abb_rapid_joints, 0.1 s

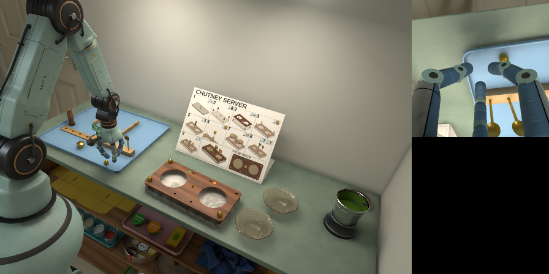R joints -6 25 132 -1 18 -48, 350 38 72, 0 0 -100, 57 82 0, 27, tips 0 -21 147, 19 10 147, -19 11 147. Torso joints 308. Base. Camera -315 -695 831, 74 36 -56, 48 -87 7
MoveAbsJ [-5.8,25.0,131.8,-1.2,17.6,-48.0], vmax, fine, tool0;
g_MoveTo 26.8;
Set_thumb [0.0,-21.0,147.0];
Set_index [18.8,10.5,146.9];
Set_middle [-18.7,10.9,146.5];
Set_torso [308.0];
Set_base [0.0,0.0,0.0];

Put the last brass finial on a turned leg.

MoveAbsJ [-11.7,27.6,130.1,-3.6,17.3,-44.4], vmax, fine, tool0;
g_MoveTo 26.9;
Set_thumb [0.0,-20.4,146.8];
Set_index [18.9,10.6,146.8];
Set_middle [-18.8,11.0,146.5];
Set_base [0.0,-0.2,0.0];
